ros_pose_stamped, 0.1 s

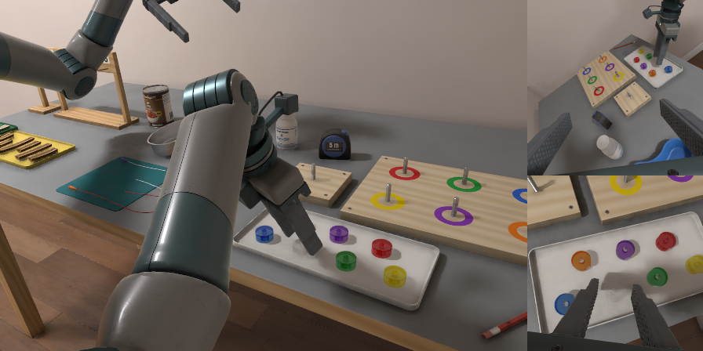R 647 27 36, 39 18 -90, 42 -91 0, 48. L 555 450 312, 55 -64 -54, -83 -45 -32, 128. Camera 534 -477 413, 11 88 -46, 99 -15 -6
right_pose: {position: {x: 0.6471, y: 0.0270, z: 0.0357}, orientation: {x: -0.952, y: -0.210, z: -0.216, w: 0.046}}
right_gripper: {position: 0.0479}
left_pose: {position: {x: 0.5547, y: 0.4497, z: 0.3119}, orientation: {x: 0.713, y: -0.512, z: 0.466, w: 0.111}}
left_gripper: {position: 0.1280}

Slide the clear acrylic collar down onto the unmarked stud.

right_pose: {position: {x: 0.6474, y: 0.0271, z: 0.0257}, orientation: {x: -0.953, y: -0.210, z: -0.216, w: 0.045}}
right_gripper: {position: 0.0449}
left_pose: {position: {x: 0.5548, y: 0.4496, z: 0.3118}, orientation: {x: 0.713, y: -0.512, z: 0.466, w: 0.111}}
